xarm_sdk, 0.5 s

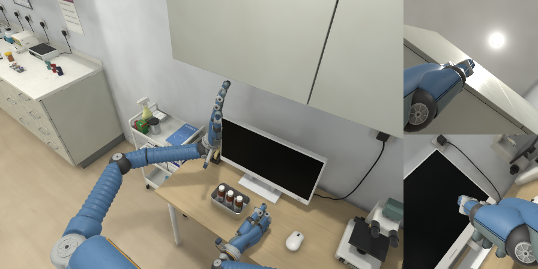R 678 -58 117, 76 64 -13, 64 -76 4, 0, tips 106 152 127, 41 129 167, 9 135 177, -24 126 169. L 776 38 566, 32 -85 42, 9 -41 -91, 46, tips 92 -165 119, 47 -229 154, 8 -245 162, -31 -231 155. Camera 3 -360 1268, 57 47 -67, 61 -79 -3
right.set_servo_cartesian([677.9, -57.6, 117.0, 163.6, -81.9, 56.5])
right.set_gripper_position(0)
right.move_thumb(106.0, 152.4, 127.3)
right.move_index(40.7, 129.4, 167.4)
right.move_middle(8.6, 135.4, 177.4)
right.move_ring(-24.0, 126.5, 168.5)
left.set_servo_cartesian([776.4, 38.4, 566.4, -65.3, -3.4, -160.9])
left.set_gripper_position(254)
left.move_thumb(91.8, -165.1, 118.8)
left.move_index(47.0, -228.7, 154.3)
left.move_middle(7.6, -245.0, 162.2)
left.move_ring(-30.9, -230.8, 155.4)

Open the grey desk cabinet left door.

right.set_servo_cartesian([680.9, -58.6, 110.3, 167.5, -84.2, 51.9])
right.move_index(40.6, 129.3, 167.4)
right.move_middle(8.7, 135.0, 177.2)
right.move_ring(-24.0, 126.3, 168.4)
left.set_servo_cartesian([782.9, 31.9, 583.4, -62.1, -2.1, -161.5])
left.set_gripper_position(253)
left.move_thumb(91.6, -165.2, 118.8)
left.move_index(47.0, -228.6, 153.7)
left.move_middle(7.6, -245.0, 162.1)
left.move_ring(-30.9, -230.9, 155.3)
